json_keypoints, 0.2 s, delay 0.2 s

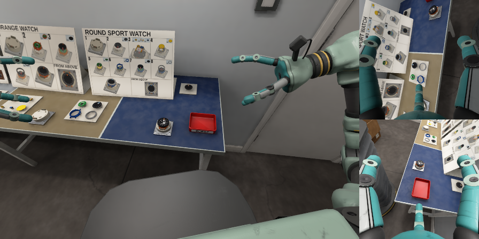R 409 -247 240, 20 88 -43, 90 -34 -28, 142, tips 0 -82 147, 71 41 147, -71 41 147. L 460 334 254, 35 -72 -59, -94 -28 -21, 142, tips 0 82 147, 71 -41 147, -71 -41 147. Base. Camera 101 -14 497, 64 -10 -76, -16 -99 0
{"right": {"points": [385.5, -352.8, 292.6, 336.2, -219.9, 263.1, 481.8, -274.7, 217.8], "thumb": [0.0, -81.8, 146.7], "index": [70.7, 40.8, 146.8], "middle": [-70.7, 40.8, 146.7]}, "left": {"points": [417.7, 421.0, 325.8, 384.0, 311.3, 237.5, 535.7, 357.1, 271.5], "thumb": [0.0, 82.0, 146.6], "index": [71.1, -41.0, 146.5], "middle": [-71.1, -41.1, 146.5]}, "base": [0.0, 0.0, 0.000]}

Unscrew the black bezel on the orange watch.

{"right": {"points": [384.9, -353.2, 292.7, 335.6, -220.3, 263.0, 481.4, -275.2, 218.0]}, "left": {"points": [417.4, 421.3, 325.9, 383.8, 311.5, 237.7, 535.5, 357.2, 271.9]}, "base": [39.6, -20.4, 0.190]}
